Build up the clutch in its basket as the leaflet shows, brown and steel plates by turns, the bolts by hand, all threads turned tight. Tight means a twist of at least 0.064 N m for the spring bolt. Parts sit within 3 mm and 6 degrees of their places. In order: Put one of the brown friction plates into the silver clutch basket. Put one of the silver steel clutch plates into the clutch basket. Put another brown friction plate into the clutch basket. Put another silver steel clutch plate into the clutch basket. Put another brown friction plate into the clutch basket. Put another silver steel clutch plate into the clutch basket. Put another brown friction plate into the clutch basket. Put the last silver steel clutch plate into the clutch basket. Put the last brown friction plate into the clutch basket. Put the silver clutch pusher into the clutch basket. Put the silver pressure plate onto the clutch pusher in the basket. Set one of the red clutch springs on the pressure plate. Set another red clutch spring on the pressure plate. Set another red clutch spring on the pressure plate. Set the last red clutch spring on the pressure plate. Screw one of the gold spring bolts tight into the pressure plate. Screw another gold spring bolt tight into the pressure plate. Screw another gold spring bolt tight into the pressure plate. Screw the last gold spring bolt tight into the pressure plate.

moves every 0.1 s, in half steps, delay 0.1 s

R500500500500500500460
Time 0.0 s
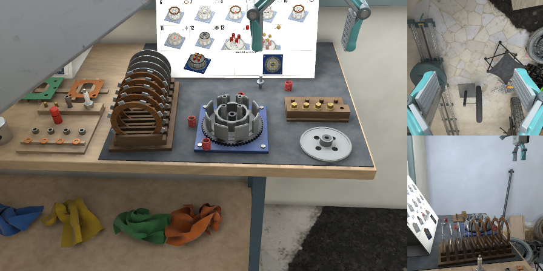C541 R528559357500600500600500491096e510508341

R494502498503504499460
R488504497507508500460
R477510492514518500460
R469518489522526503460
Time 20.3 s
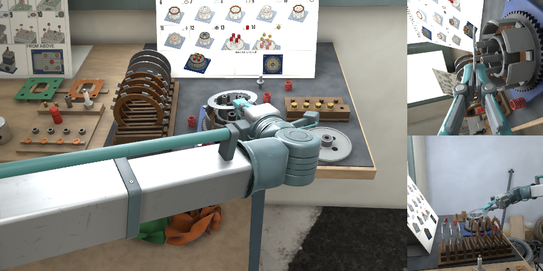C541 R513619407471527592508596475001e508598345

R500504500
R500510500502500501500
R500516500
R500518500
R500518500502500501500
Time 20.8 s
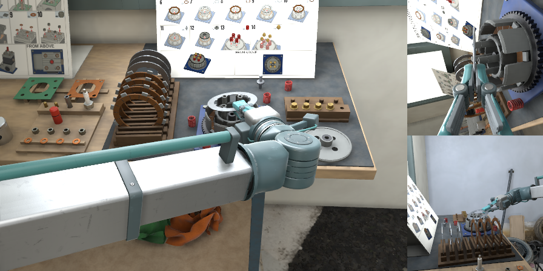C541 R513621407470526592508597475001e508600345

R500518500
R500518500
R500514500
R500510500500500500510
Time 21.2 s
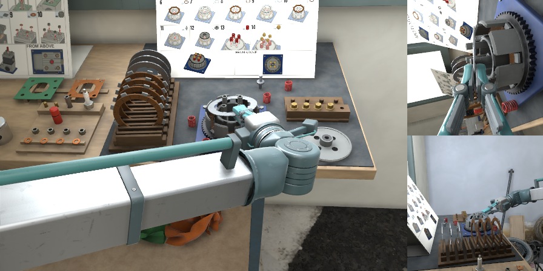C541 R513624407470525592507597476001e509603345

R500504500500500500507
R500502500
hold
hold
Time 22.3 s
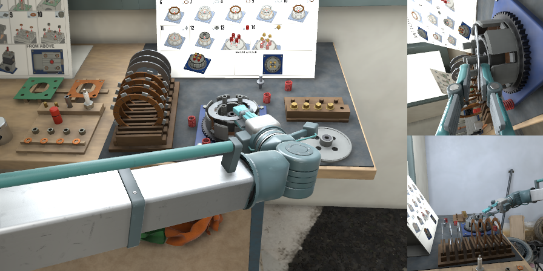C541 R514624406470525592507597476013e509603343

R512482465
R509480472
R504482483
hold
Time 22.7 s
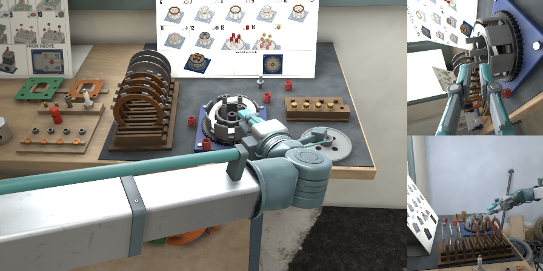C541 R516622400470525592507597476013e511601338

hold
hold
hold
R501500498491502503540
R501498498481504507540
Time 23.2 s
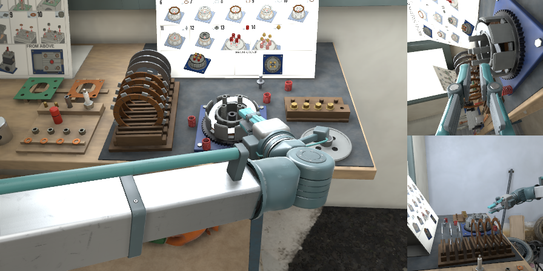C541 R516620399470525592507597476013e511600337

R503500499471508512540
R502500504464510514540
R500504507460512517540
R498502511457514517540
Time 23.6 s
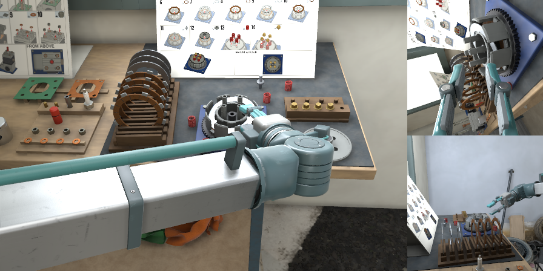C541 R516620398472536589501593463036e510595338

R498502513457516514527
R497500515457518514500
R496496517458518513500
R494494520459520514500
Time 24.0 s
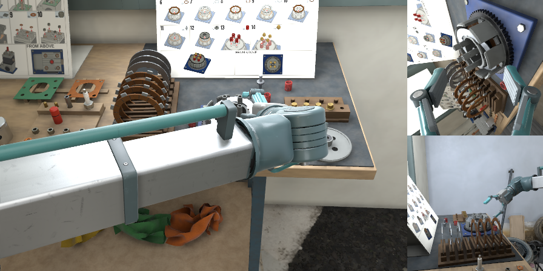C541 R516621400475554580489581442077e508586344

R496490521459520511500
R493488524459522511500
R495486526459522511500
R491484528460524509500
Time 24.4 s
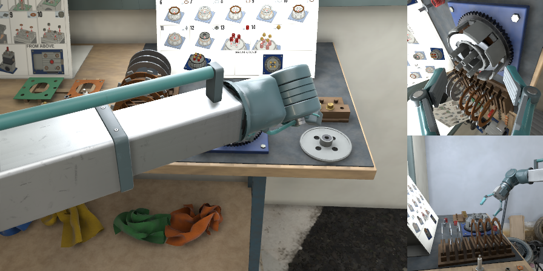C541 R515619404479570568476564427077e506577353

R491480528461526508500
R490478529460526507500
R491478528461528505500
R491480528462528503500
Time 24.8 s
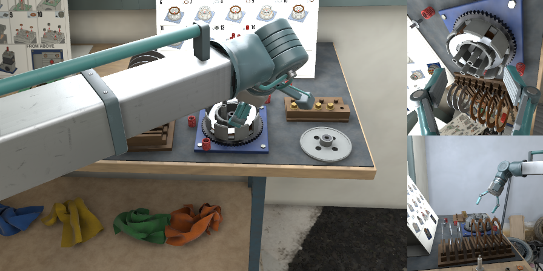C541 R514616408483583553462544419077e502568365

R489482527463528502500
R489482527463530502500
R489488527462530499500
R491494525462530499500
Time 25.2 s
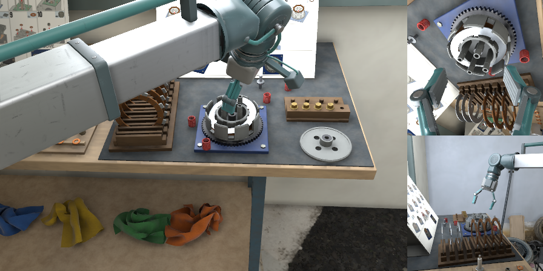C541 R512613413489593536448525418077e499561377

R490502522463530497500
R491512521465532496500
R493530517466532494500
R493546514467530492500
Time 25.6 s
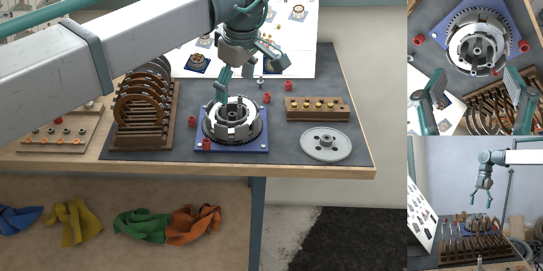C541 R511613417495598517434509425077e495558391

R496560509476522493500
R497562508483514496500
R499548502
hold
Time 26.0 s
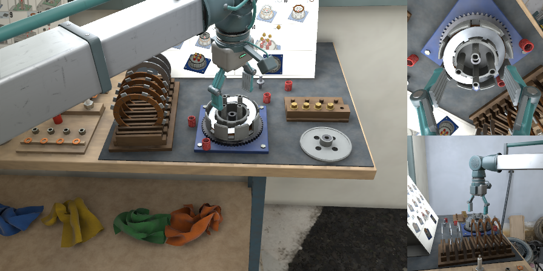C541 R510621419500600501424501434077e492564400

hold
hold
hold
R499510502
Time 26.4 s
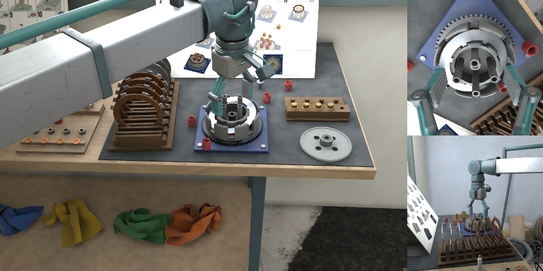C541 R510625419500600500424500435077e492567401

R499520502
R499524502
R499520502
R500516500
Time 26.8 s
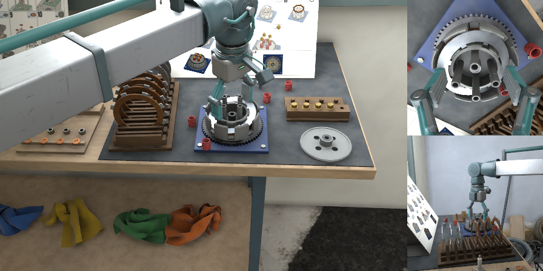C541 R510628419500600500424500435077e492569401

R500512500
R502510501
hold
R503506502
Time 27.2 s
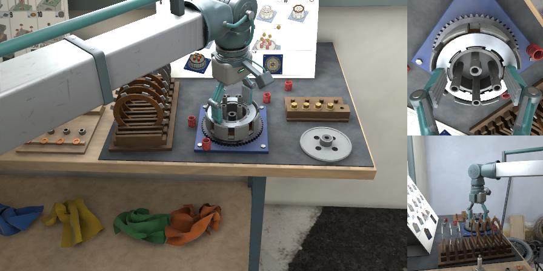C541 R510629419500600500424500435077e492571401

R503502502
R502486501
R500466500
R498450499
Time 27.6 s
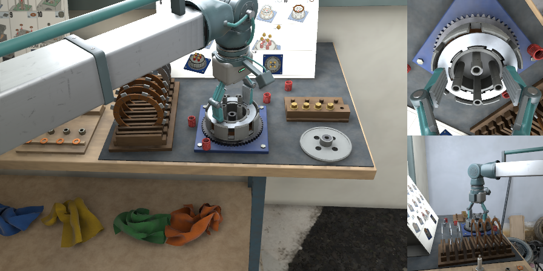C541 R510628419500600500424500435077e492571401

R497444498
R497460498
hold
hold
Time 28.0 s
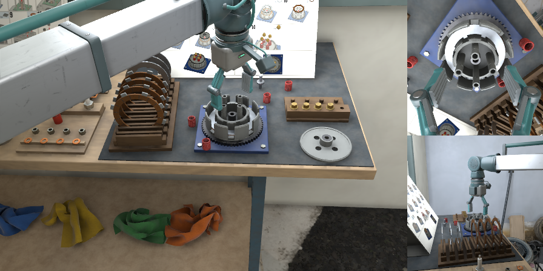C541 R510620419500600500424500435077e492564401

hold
hold
R497494501508502498460
R493490500520504499460
R485488497532508499460
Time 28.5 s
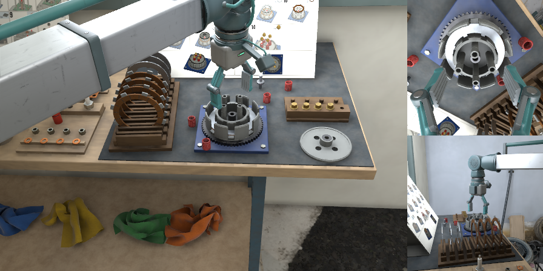C541 R509619419500600502424501435073e492563401

R479492496540510501464
R473498494548510501500
R468500491549510502500
R463502487551510503500
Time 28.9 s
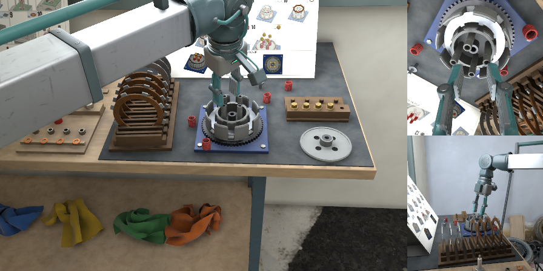C541 R506618419501597525420515441033e488563390

R458504487551510503500
R455506484551510503500
R450508481550510504500
R448508477550508504500
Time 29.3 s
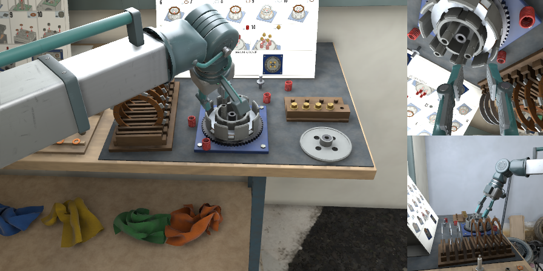C541 R499619416501586551417529452033e480568373

R446508476549508506500
R443508477549508506500
R443508477550508507500
R445508475550506507500
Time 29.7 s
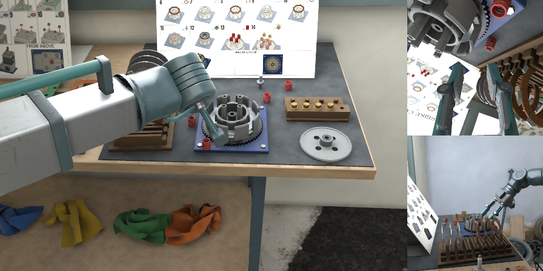C541 R490620413502568573414538466033e471577358

R445508475550506507500
R446506476549506509500
R448504477549506509500
R453504481549504509500
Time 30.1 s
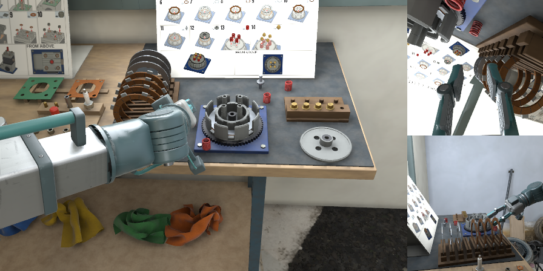C541 R481622409502545589411542481033e461589345

R456502483549502509500
R463502487549502509500
R468500491549502509500
R476500496542502509500
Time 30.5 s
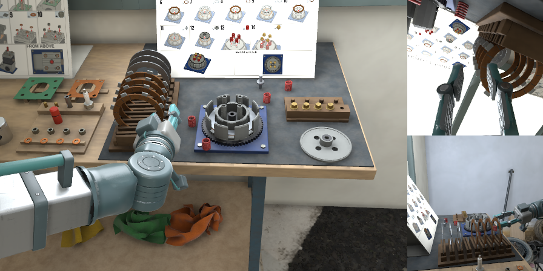C541 R473622406502519598409541494033e454601337

R482498502532502507500
R491498503519500503500
hold
R499500502
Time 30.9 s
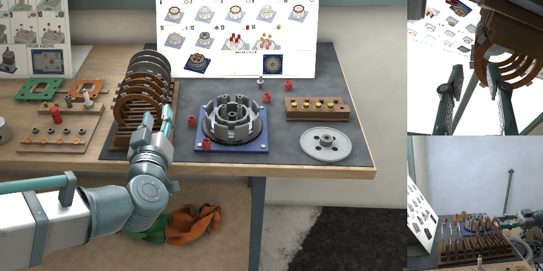C541 R470622406502501600408538502033e451610336

hold
hold
R498500513
R498500525
R498500532
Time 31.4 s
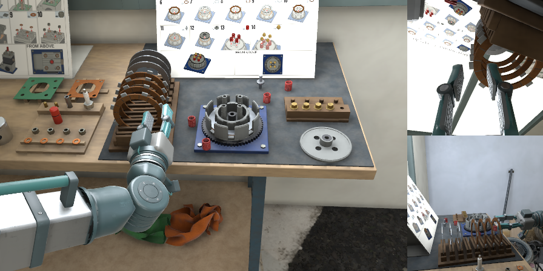C541 R470622407502500600408538502033e451611336

R498500528
R499500519
R499500512
R500500507
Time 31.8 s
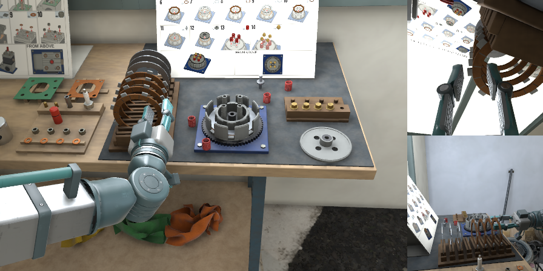C541 R470622411502500600408538502033e451611340

hold
hold
R500500500500500500467
hold
hold
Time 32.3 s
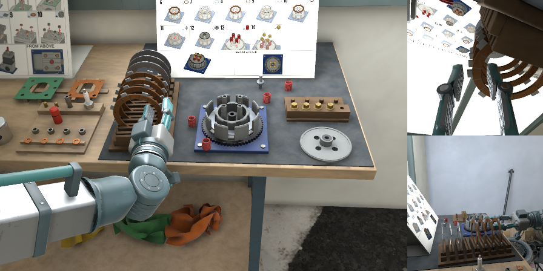C541 R470622412502500600408538502033e451611341

hold
hold
hold
hold
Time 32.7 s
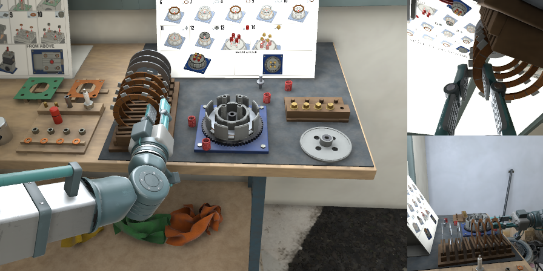C541 R470622412502500600408538502019e451611341

hold
R500476500
R500452500
R500438500493500503500
R503442499485500504500
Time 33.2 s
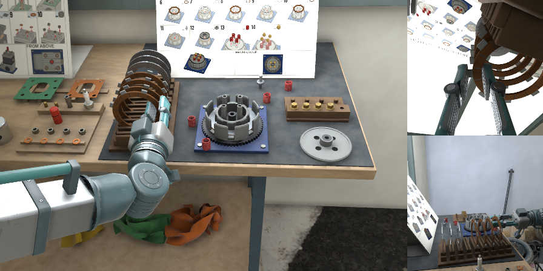C541 R470619412502500600408538502019e451609341

R507458500474500509500
R513472499463502512500
R517482499458502513500
R523486498455504513500
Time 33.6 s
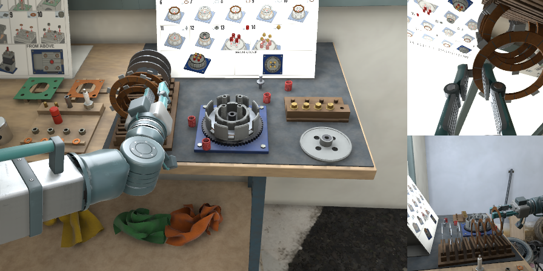C541 R471611412501513599406534497019e451596341

R529490500455504513500
R536492500455506513500
R542494502455506513500
R547494502455508513500
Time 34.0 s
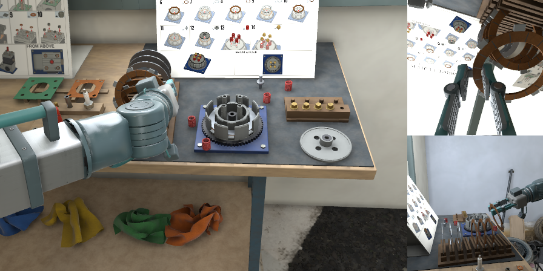C541 R475609412502538593404526491019e455583344

R553496504455508513500
R556500506453508512500
R563502506455508511500
R568504507455510511500
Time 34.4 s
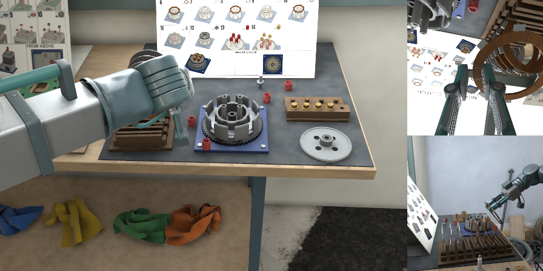C541 R483608412501560580402516490019e463572351

R572504507455512511500
R575506509453512509500
R576510512454512508500
R576512512454512508500
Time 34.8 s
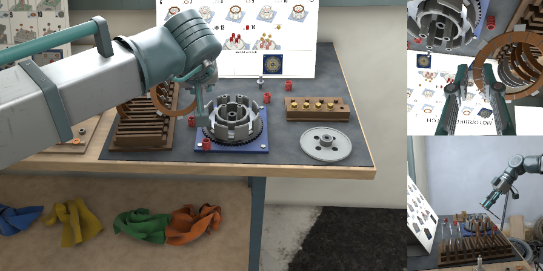C541 R495609414501579561401507492019e475564363

R576514512454512508500
R574516511455512506500
R572518512453512505500
R567520511455512503500
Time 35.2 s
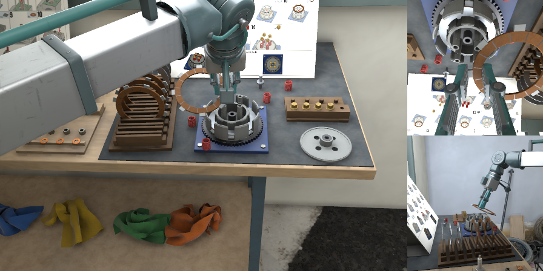C541 R507612416501592539400502498019e488560377

R561522509455512503500
R554522509457512503500
R542526506463510502500
R533528505470508502500
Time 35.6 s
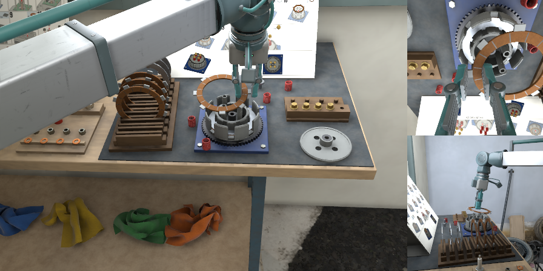C541 R518615417501599514400500505019e499559393

R519522503
hold
R503504499497502501500
hold
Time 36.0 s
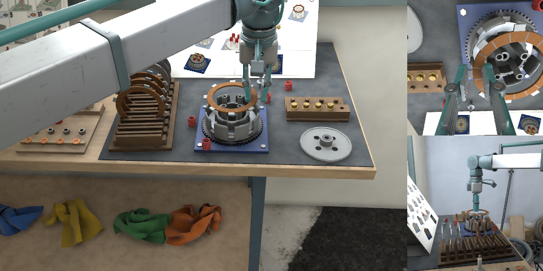C541 R522619418500600501400500508019e504562401

hold
hold
R500514500
R498526499
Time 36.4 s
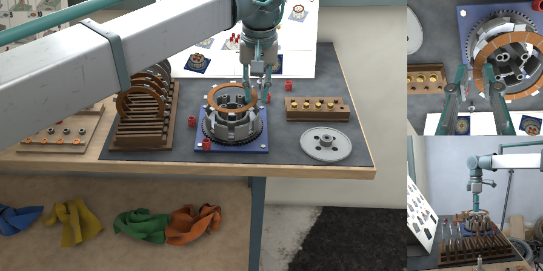C541 R522619418500600500400500509019e504562401

R498536499497500501500
R498536499
R500528500
R500520500
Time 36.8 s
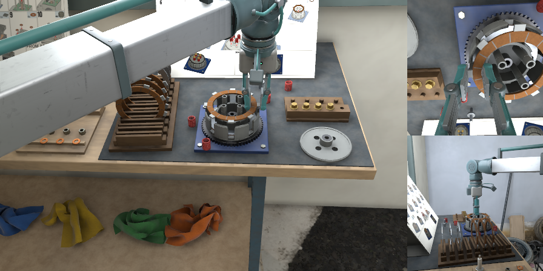C541 R522624418500600499400500509019e504566401

R500514500
R500512500500500500510
R500508500500500500507
hold
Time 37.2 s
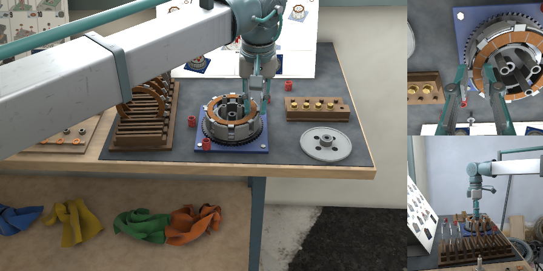C541 R522627418500600499400500509021e504569401

hold
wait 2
R500476500
R500452500500498500500
R500442500501490503500
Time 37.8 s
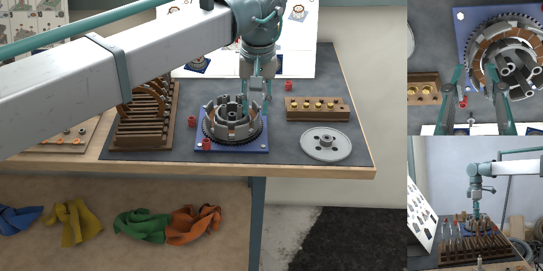C541 R522627418500600499400500509026e504569401

R498452499501478503489
R497470501501466506500
R493484503501458506500
R488492504501454506500
